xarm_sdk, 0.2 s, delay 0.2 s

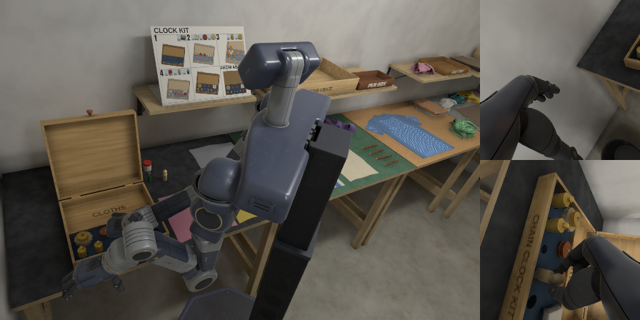R 422 121 66, 10 -57 -81, 92 36 -14, 5, tips 16 33 124, 16 59 125, 7 45 63, -10 43 56, -22 42 51. L 309 382 194, 0 -1 -100, -91 -42 0, 96, tips 15 12 123, 21 -106 124, 4 -106 125, -13 -107 122, -28 -104 102. Base. Camera -90 742 996, 21 -78 -59, -92 -36 15
right.set_servo_cartesian([421.7, 121.0, 66.3, -170.0, 34.5, 117.2])
right.set_gripper_position(40)
right.move_thumb(15.9, 32.8, 123.9)
right.move_index(15.7, 59.4, 125.1)
right.move_middle(6.9, 45.3, 62.8)
right.move_ring(-10.0, 43.5, 55.5)
right.move_little(-21.9, 41.8, 50.6)
left.set_servo_cartesian([308.9, 382.2, 194.2, -179.9, -0.4, -65.0])
left.set_gripper_position(850)
left.move_thumb(15.0, 12.0, 123.1)
left.move_index(21.1, -105.7, 124.2)
left.move_middle(4.0, -106.2, 125.3)
left.move_ring(-12.5, -106.9, 121.5)
left.move_little(-28.1, -104.4, 102.2)
base.move(0.0, 0.0, 0.0)

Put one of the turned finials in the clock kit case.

right.set_servo_cartesian([421.0, 121.7, 57.2, -170.1, 34.4, 117.3])
right.set_gripper_position(0)
right.move_thumb(17.3, 43.8, 120.8)
right.move_index(17.7, 49.2, 122.1)
right.move_middle(6.9, 45.5, 62.9)
right.move_ring(-10.1, 43.7, 55.3)
right.move_little(-21.5, 41.8, 50.7)
left.set_servo_cartesian([308.9, 382.1, 194.3, -179.9, -0.4, -65.0])
